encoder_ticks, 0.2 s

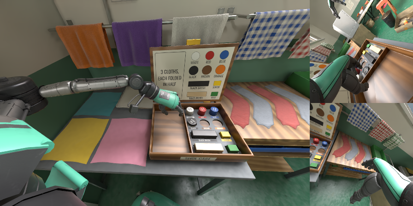R joints 50 113 -18 122 105 -69 24, 404 -377 339, 0 0 -100, 100 0 0, 96, tips 15 -12 123, 21 106 124, 4 106 125, -13 107 122, -28 104 102. L joints 89 71 -89 122 104 -39 -46, 448 118 132, 27 -15 -95, -11 98 -18, 31, tips 15 -15 124, 15 -79 126, 7 -43 74, -10 -40 66, -21 -39 59. Torso joints 234. Base. Head 26 35. Camera 138 38 491, 65 36 -67, 43 -90 -6
2622,3335,1845,3435,3237,1268,2325,96,15,-12,123,21,106,124,4,106,125,-13,107,122,-28,104,102,3060,2856,1036,3436,3235,1605,1519,31,15,-15,124,15,-79,126,7,-43,74,-10,-40,66,-21,-39,59,234,0,0,2048,2342,2451

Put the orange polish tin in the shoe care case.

2622,3335,1846,3435,3237,1268,2325,96,15,-12,123,21,106,124,4,106,125,-13,107,122,-28,104,102,3060,2923,1035,3463,3188,1612,1599,34,15,-14,124,15,-81,126,7,-43,74,-10,-40,66,-21,-39,59,234,0,0,2048,2342,2451
